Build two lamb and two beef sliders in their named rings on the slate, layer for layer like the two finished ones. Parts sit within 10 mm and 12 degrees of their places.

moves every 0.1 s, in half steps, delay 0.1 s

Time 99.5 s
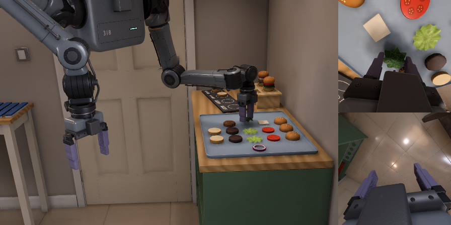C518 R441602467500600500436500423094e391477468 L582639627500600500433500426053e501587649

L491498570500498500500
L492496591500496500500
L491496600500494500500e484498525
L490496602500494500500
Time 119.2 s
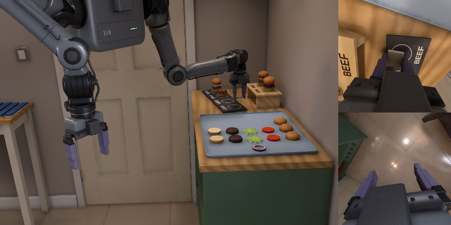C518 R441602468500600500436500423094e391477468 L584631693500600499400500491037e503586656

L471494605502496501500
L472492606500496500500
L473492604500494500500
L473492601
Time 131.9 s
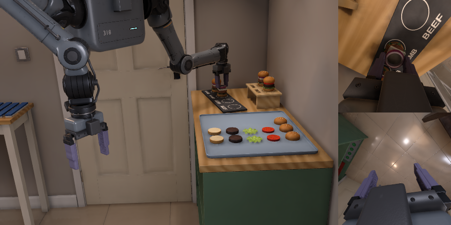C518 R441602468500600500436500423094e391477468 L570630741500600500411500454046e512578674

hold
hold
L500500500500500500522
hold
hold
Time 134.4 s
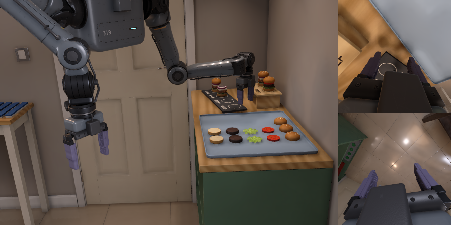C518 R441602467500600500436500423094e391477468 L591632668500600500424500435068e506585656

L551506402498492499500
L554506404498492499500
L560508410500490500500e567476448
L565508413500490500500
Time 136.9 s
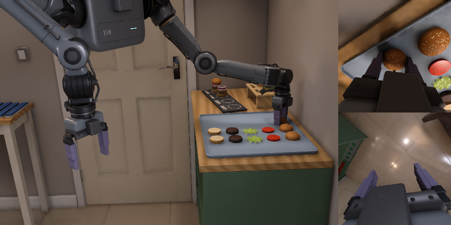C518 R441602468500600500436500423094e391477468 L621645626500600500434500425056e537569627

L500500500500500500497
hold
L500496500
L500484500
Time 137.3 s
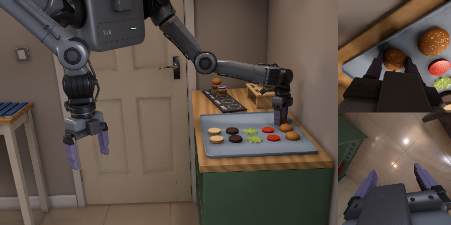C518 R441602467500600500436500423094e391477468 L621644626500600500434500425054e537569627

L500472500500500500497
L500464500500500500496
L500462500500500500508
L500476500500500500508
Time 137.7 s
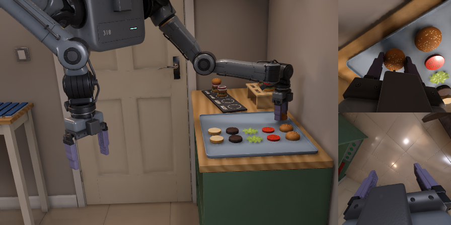C518 R441602467500600500436500423094e391477468 L621638626500600500434500425052e536570628

hold
L500500500500500500508
hold
hold
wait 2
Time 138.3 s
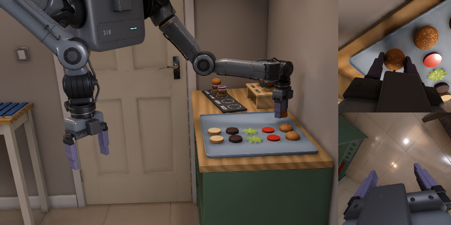C518 R441602467500600500436500423094e391477468 L621636626500600500434500425050e536571629

L489498517
L475496534500500500508
L457494559500498500500
L444492574500496500500
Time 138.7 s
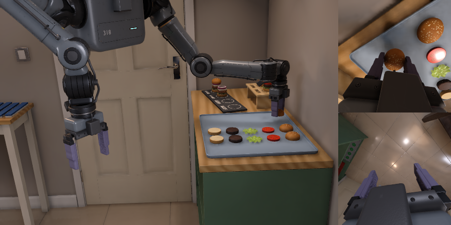C518 R441602467500600500436500423094e391477468 L617635631500600500434500425049e533573632

L439492583500496500500
L438490585500496500508
L440490586499496502500e452520563
L442490587501496503500e456514560
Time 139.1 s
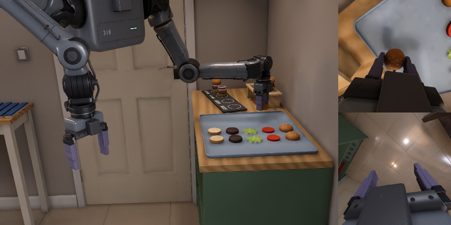C518 R441602467500600500436500423094e391477468 L603633649501600500437500423049e520581646

L445490589502496501500e453510554
L446492591500496500500e455508546
L450492593500496500500
L454490593502494501508
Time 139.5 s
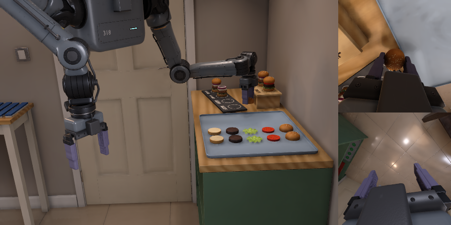C518 R441602467500600500436500423094e391477468 L591631669501600500439500421048e509584658

L456490594
L459490596500496500500
L463490598500496500500
L469490599500496500500
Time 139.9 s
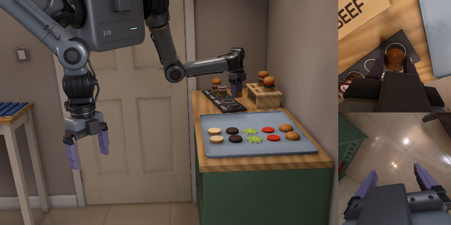C518 R441602467500600500436500423094e391477468 L581628691501600500442500419048e502585664

L474490602502494501500
L478490604502494501500
L481490603
L483490602500496500500e528480533
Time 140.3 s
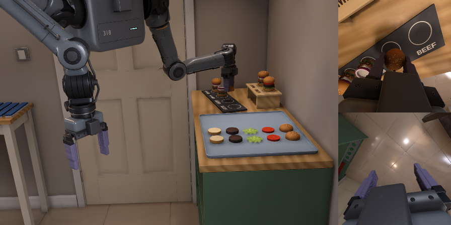C518 R441602467500600500436500423094e391477468 L575626714500600500445500417048e503583668

L483492598500494500500
L485494592502496501500
L487504575502496501500
L490510556503496499500
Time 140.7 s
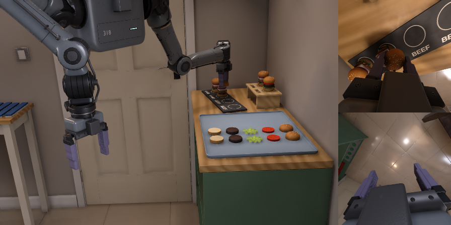C518 R441602468500600500436500423094e391477468 L571625735500600499447499415048e510579675

L495516531
L497520510
L500512500
L500504500
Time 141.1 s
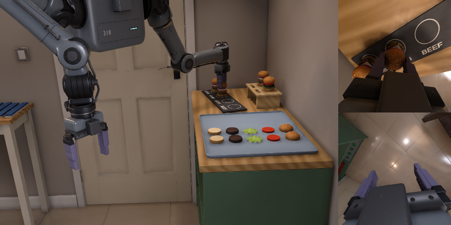C518 R441602467500600500436500423094e391477468 L570628740500600500449500414048e513577676

hold
hold
L501500498500500500521
hold
L500500500
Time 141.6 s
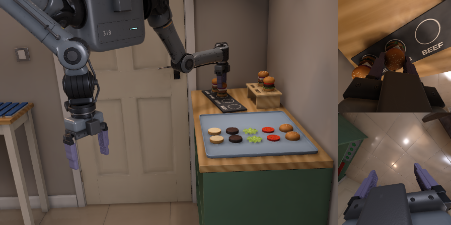C518 R441602467500600500436500423094e391477468 L570629741500600500449501414048e513577676

hold
hold
hold
L500496500
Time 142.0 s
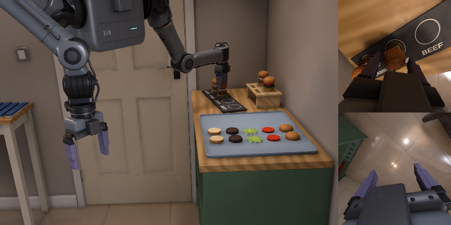C518 R441602467500600500436500423094e391477468 L570629741500600500449501414069e513577676

L500478500
L499460497
L496450486500504500500
L493450467499510502500
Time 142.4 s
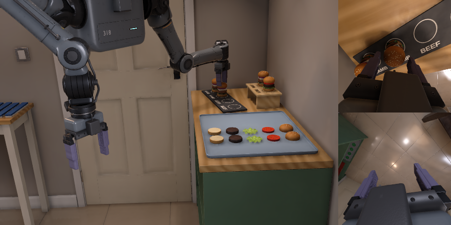C518 R441602467500600500436500423094e391477468 L570624740500600501449501414069e511577677

L487468436497514501500
L481488410498514499500e440522486
L477508396500512500500
L477518396499512502500
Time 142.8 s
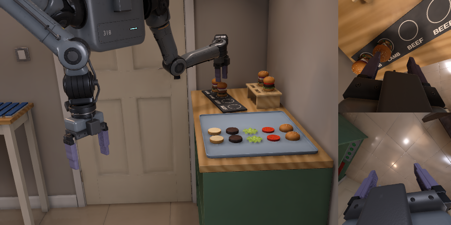C518 R441602468500600500436500423094e391477468 L568616727501600500441501419069e501580677

L479520396497514501500
L479520396498514499500
L477522395500512500500e446512473
L477520395499512502500e449506481
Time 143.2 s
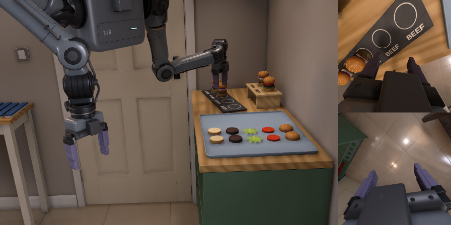C518 R441602468500600500436500423094e391477468 L563620704500600500433501426069e487585670

L478518397497514501500e454504480
L478520397498514499500e456502481
L477522395500512500500
L479520396499512502500
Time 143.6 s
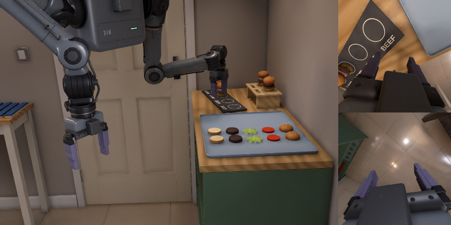C518 R441602468500600500436500423094e391477468 L558625681500600500426500433069e476585666

L480518398497514501500
L479518396498514499500
L477520395500512500500
L478520397500512500500e495496509
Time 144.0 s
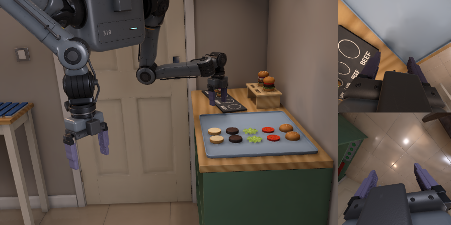C518 R441602467500600500436500423094e391477468 L553629657500600500420500441069e469585664

L478518397498514499500e504498509
L479518396498514499500
L479518396499512502500
L481518396499512502500
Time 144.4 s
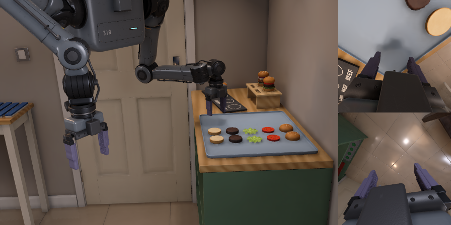C518 R441602468500600500436500423094e391477468 L548633634500600500414500449069e470584666

L481518401498514499500
L481516405498512499500
L484514428
L493508453
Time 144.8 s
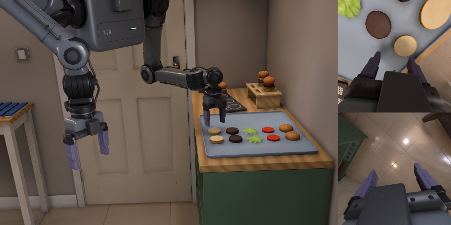C518 R440602467500600500436500423094e391477468 L544637611500600500409500458069e477586665

L496504478
hold
hold
hold
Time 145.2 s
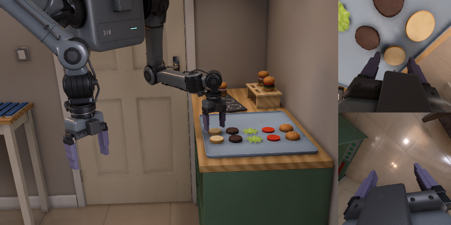C518 R441602467500600500436500423094e391477468 L543639605500600500409500458069e479586663

L502516501500502500497
L502530501500502500496
L500528500
L500516500
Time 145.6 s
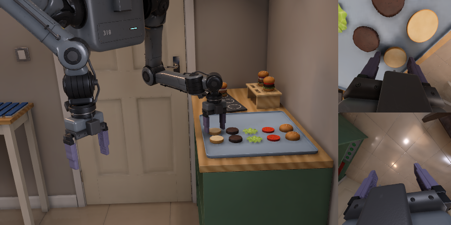C518 R441602467500600500436500423094e391477468 L543642605500600500409500459069e477587660

L502506501500500500497
hold
L500500500500500500497
hold
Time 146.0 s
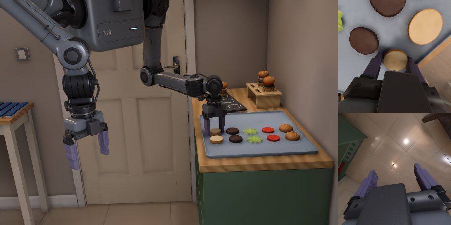C518 R441602467500600500436500423094e391477468 L543644605500600500409500459062e476587658

L499500502500500500497
hold
L500500500500500500497
hold
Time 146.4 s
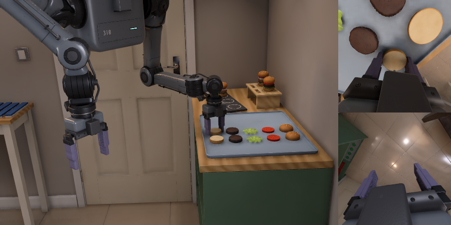C518 R441602467500600500436500423094e391477468 L543644605500600500409500459056e475587659

hold
hold
L500490500500500500497
L500480500500500500496
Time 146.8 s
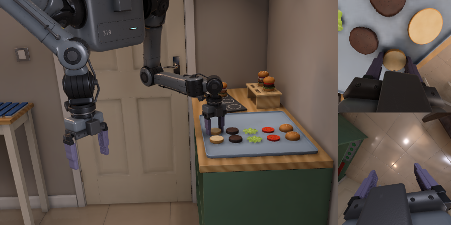C518 R441602467500600500436500423094e391477468 L543644605500600500409500459054e475587659

L500476500500500500508
L500476500500502500508
L500484500
L500494500500500500508
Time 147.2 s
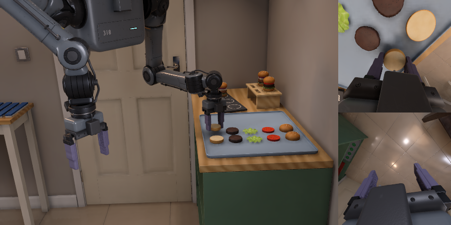C518 R441602467500600500436500423094e391477468 L543639605500600500409500459051e478587662

hold
hold
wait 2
L506500519e498500504
L512500541500500500508
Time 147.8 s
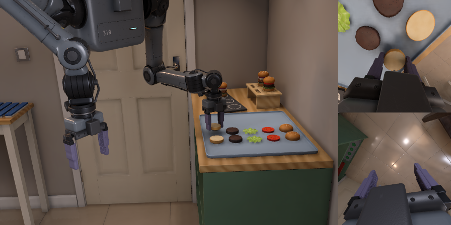C518 R441602467500600500436500423094e391477468 L543639605500600500409500459050e479586663

L521500566500498500500
L527500585500494500500
L527498597
L530498600503496499500
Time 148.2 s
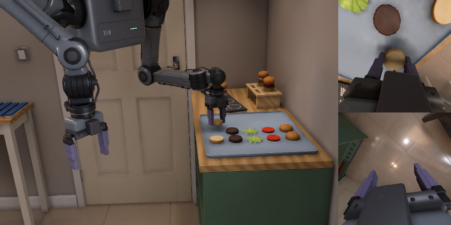C518 R441602467500600500436500423094e391477468 L548638621499600499410499457050e473586662

L530500600503494499500
L530500600500494500500
L531500599500494500500
L533498599503494499508e523506487
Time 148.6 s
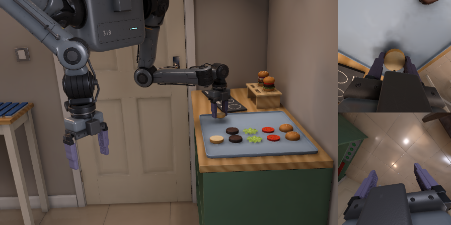C518 R441602467500600500436500423094e391477468 L554638644499600499411499454050e469587656

L532498601503496499500e531506494
L532498601503496499500e537506490
L531498599500494500500e542506493
L531498599500494500500e550504500
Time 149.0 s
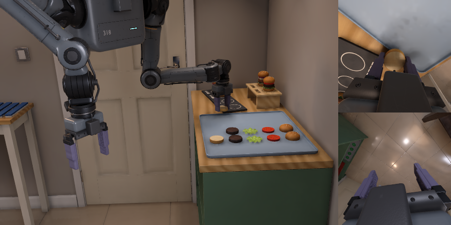C518 R441602468500600500436500423094e391477468 L561638666500600500413499450049e475588652

L532498601503496499500
L532498601503496499500
L531498599500494500500
L531498599500494500500
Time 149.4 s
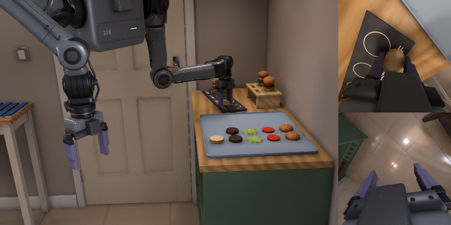C518 R441602467500600500436500423094e391477468 L567638689500600499415499447049e487588653

L529500593503496499500
L527504585503496499500
L521510570501494498500
L516514554
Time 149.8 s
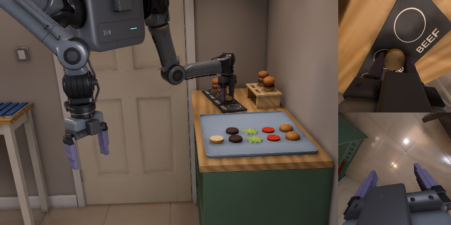C518 R441602467500600500436500423094e391477468 L573638709500600500417500444049e501586658

L509518530502498501500
L502520508
L499514502
hold
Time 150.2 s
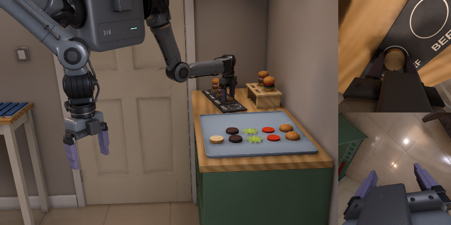C518 R441602467500600500436500423094e391477468 L575642715500600500418500442049e507584659

hold
L500500500
hold
L500500500500500500523
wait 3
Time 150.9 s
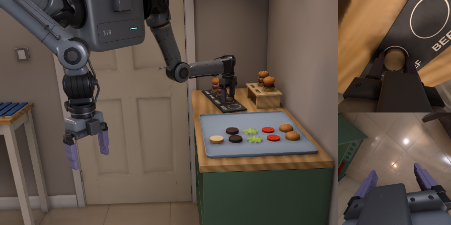C518 R441602467500600500436500423094e391477468 L575642715500600500418500442051e507584659

hold
hold
L500490500
L500474500
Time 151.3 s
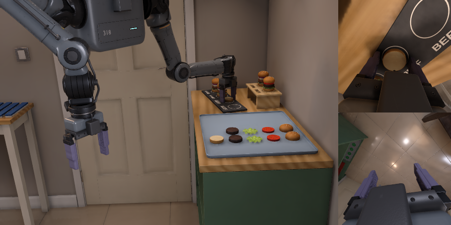C518 R441602467500600500436500423094e391477468 L575642715500600500418500442072e507584659

L501460489
L502456471
L503466445
L504482418e471508495
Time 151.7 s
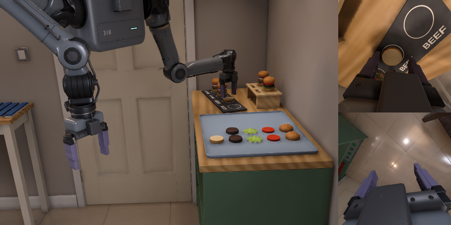C518 R441602468500600500436500423094e391477468 L575634710500600500418500442072e504585661

L505496403
L507504399
L507506399
L505506398
